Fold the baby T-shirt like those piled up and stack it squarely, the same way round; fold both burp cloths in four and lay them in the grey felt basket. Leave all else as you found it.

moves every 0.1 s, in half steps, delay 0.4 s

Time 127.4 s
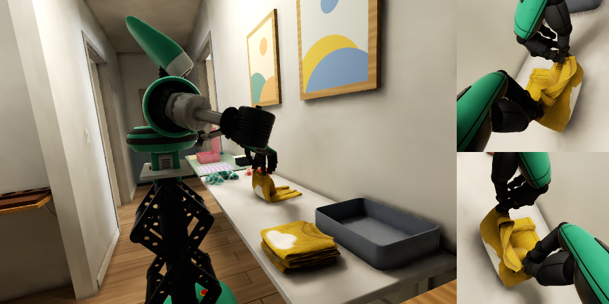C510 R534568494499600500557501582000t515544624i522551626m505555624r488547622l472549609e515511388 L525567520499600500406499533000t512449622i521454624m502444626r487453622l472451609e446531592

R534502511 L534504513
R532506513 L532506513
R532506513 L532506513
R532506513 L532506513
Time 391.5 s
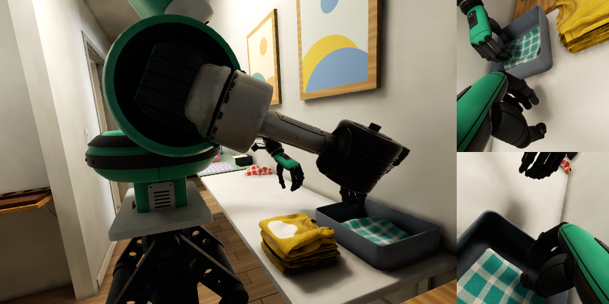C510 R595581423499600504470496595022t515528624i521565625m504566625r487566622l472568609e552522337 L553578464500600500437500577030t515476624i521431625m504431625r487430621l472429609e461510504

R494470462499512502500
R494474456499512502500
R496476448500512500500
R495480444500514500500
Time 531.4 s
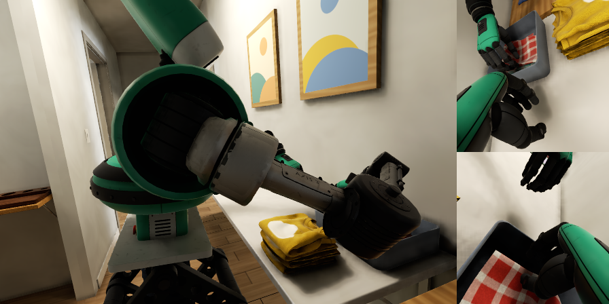C510 R588587424494598519470480593025t515527624i521567626m504567625r488568622l472570609e550544328 L553578459500600500439500579030t515476624i521431625m504431626r487430621l473428609e461519506

R500512500
R498510499
R498510499
R501510498
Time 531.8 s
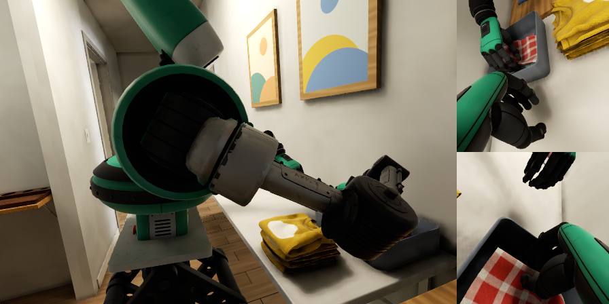C510 R588590424494598519470480593025t515527624i521567626m504567625r488568622l472570609e550544328 L553578460500600500439500579030t515476624i521431625m504431626r487430621l473428609e461519506

R500510500
hold
hold
hold
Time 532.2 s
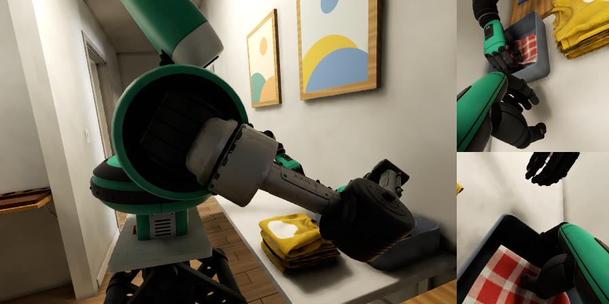C510 R588592424494598519470480593025t515527624i521567626m504567625r488568622l472570609e549545328 L553578459500600500439500579030t515476624i521431625m504431626r487430621l473428609e461519506

Ri500498499r500499500
Rt500504500i500494499m500495500r500495500l500495500
Ri500495500r500495500
R501500498496498499500t500504500m500495500r500494500l500495500
Rt500503500i500496500m500495500r500494500l500495500
R500500500496500499500t500503500i500495500m500495500r500494500l500495500
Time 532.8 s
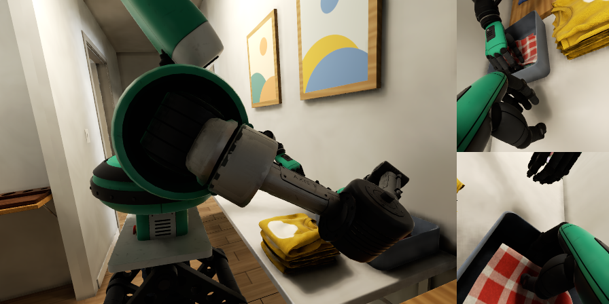C510 R588594424494598519470480593025t515527624i521566625m504567625r488567622l472570609e549546329 L553578459500600500439500579030t515476624i521431625m504431626r487430621l473428609e461519506

R500500500496500499500t500503500i500495500m500495500r500494500l500495500
R499500502496500499500t500504500i500495500m500495500r500494500l500495500
R500500500496500499500t500504500i500495500m500495500r500494500l500495500
R498500499496500499500t500504500i500495500m500495500r500494500l500495500
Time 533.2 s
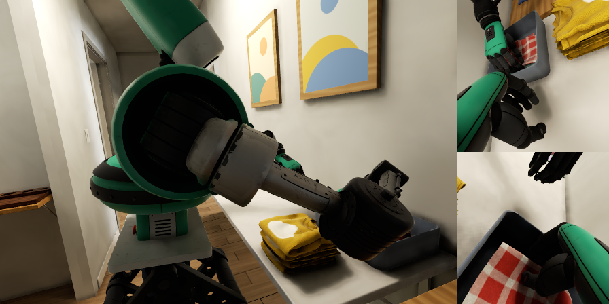C510 R588594424494598517469482593015t515531624i521561625m504561625r488560622l472563609e549545329 L553578459500600500438500579030t515476624i521431625m504431626r487430621l473428609e461519506

R498500499496500499500t500504500i500495500m500495500r500494500l500495500
R500500500496500499500t500504500i500494499m500495500l500495500
Rt500505500m500495500l501495500
Rt500506500
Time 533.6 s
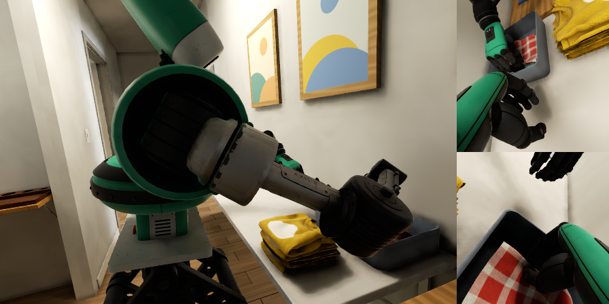C510 R588594424495599514469485594004t515535624i521555626m504554625r487553622l472557609e550545330 L553578459500600500438500579030t515476624i521431625m504431626r487430621l473428609e461519506

Rt501509497i499494498m500497498
Rt503524490i498485494m501492496
Rt505537481i497478489m502489494
Rt506541477i498476487m502488493
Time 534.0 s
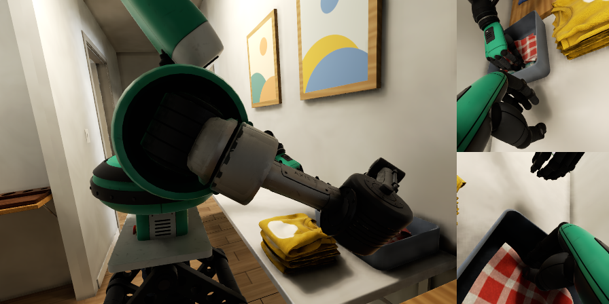C510 R588594424496599512469487594000t515537625i521551626m504549626r487547622l472551609e550544330 L553578459500600500439500579030t515476624i521431625m504431626r487430621l473428609e461519506

hold
Rm503490494
hold
hold
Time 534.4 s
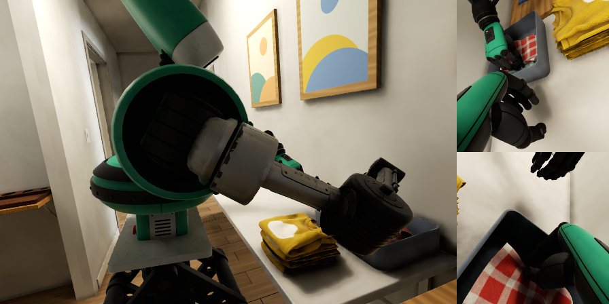C510 R588594424496599512469487594000t514538625i520550626m503547625r487547622l473549609e550544330 L553578459500600500439500579030t515476624i521431625m504431626r487430621l473428609e461519506

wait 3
R501492498496500499500
R501484496495500496500e507484496
R501474496493500496500e511478493
R502466494490502497500
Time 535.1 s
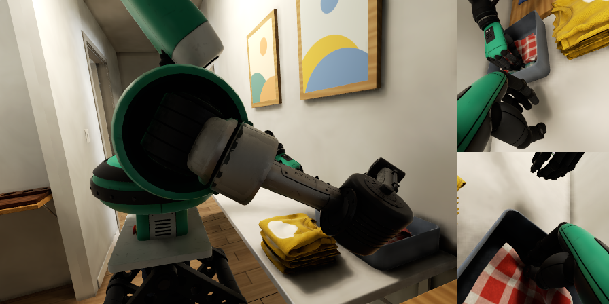C510 R588594424496599512469487594000t515539625i521551626m503547625r487547622l473549609e550544330 L553578459500600500439500579030t515476624i521431625m504431626r487430621l473428609e461519506

R502464492490502497500
R503464490492500498500
R503464490494500498500
R503464490496500499500
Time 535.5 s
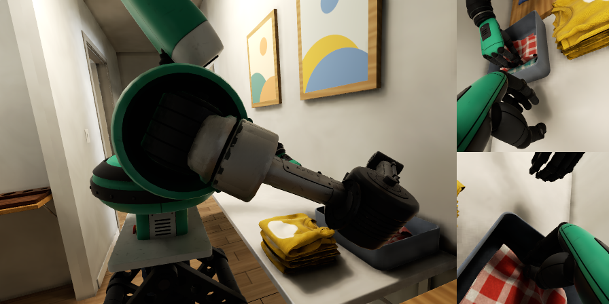C510 R588590423498600508469492595000t515539625i521551626m503547625r487547622l473549609e551541330 L553578460500600500438500579030t515476624i521431625m504431626r487430621l473428609e461518506

R504464489496500499500
R504466489496500501500
R505472491
R504482493498500499500
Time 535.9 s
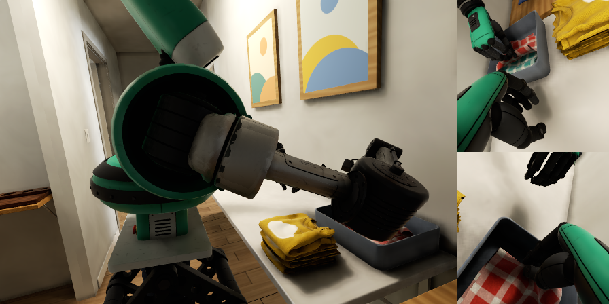C510 R589582421500600502469498595000t515539625i521551626m503547625r487547622l473549609e553537328 L553578459500600500439500579030t515476624i521431625m504431626r487430621l473428609e461519506

R501490496
hold
hold
hold
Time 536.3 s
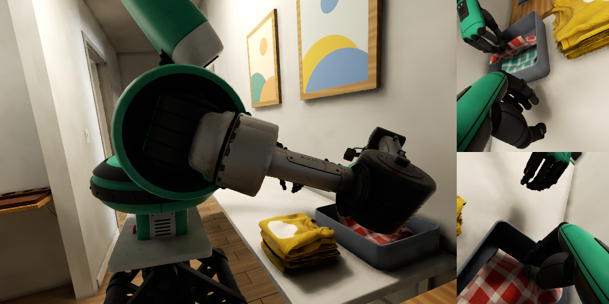C510 R590576418500600500469500595000t515539625i521551626m503547625r487547622l473549609e555534327 L553578460500600500439500579030t515476624i521431625m504431626r487430621l473428609e461519506

R502490494
R504480489
R507468483t505539478
R508458480
R508454480
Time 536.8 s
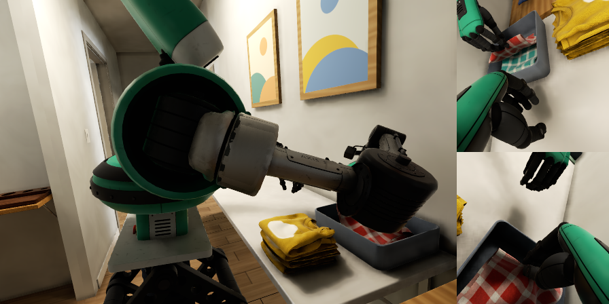C510 R590575418500600500469501595000t515539625i521551626m503547625r487547622l473549609e555534327 L553578460500600500438500579030t515476624i521431625m504431626r487430621l473428609e461519506

R508456481
R507454483
R507454485
R505454489e506474494
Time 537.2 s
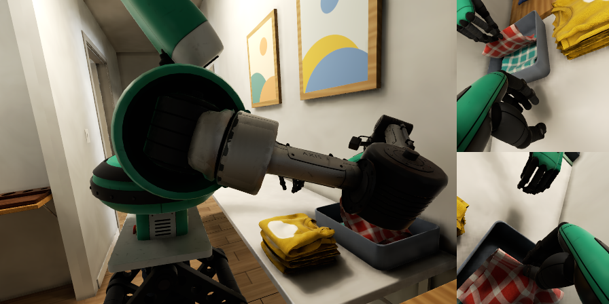C510 R592567414500600500469500595000t515539625i521551626m503547625r487547622l473549609e556531325 L553578459500600500439500579030t515476624i521431625m504431626r487430621l473428609e461519506

R504452493
R502452494
R501454496
R502452499
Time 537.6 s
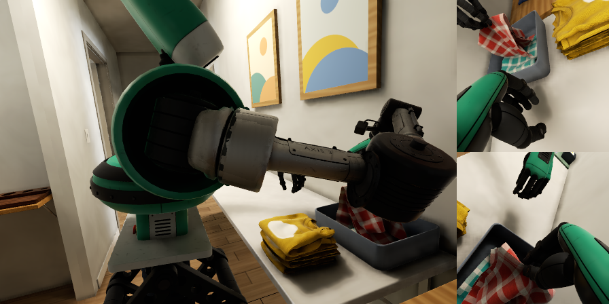C510 R593558411500600500469500595000t515539625i521551626m503547625r487547622l473549609e557528323 L553578459500600500438500579030t515476624i521431625m504431626r487430621l473428609e461519506

R502452499
R502450499
R502452499
R502450499
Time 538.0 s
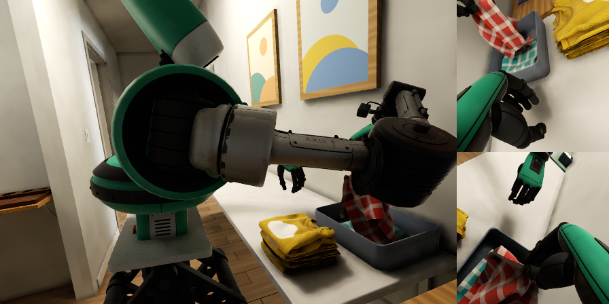C510 R594548410500600500469501595000t515539625i521551626m503547625r487547622l473549609e558523323 L553578459500600500439500579030t515476624i521431625m504431626r487430621l473428609e461519506

R502450499
R502450501
R500452500
R500460500
